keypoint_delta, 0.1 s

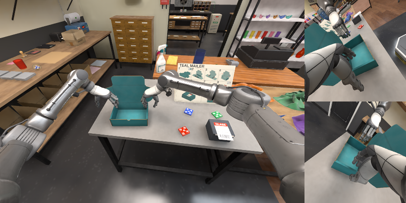R -12 538 543, 0 100 0, -100 0 9, 36, tips 14 25 134, 25 77 135, 6 77 135, -11 78 131. L -287 538 539, 0 100 0, -99 0 -11, 100, tips 9 8 133, 25 -110 136, 6 -108 136, -11 -104 132. Base. Head 3 42. Camera 664, 0 68 73, 100 0 0

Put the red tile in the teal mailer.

R500500500505500499496500500t500500500i500500500m500500500r500499500 L500500500495500500504500501t500502499i500498500m500496499r500492498 B500500500
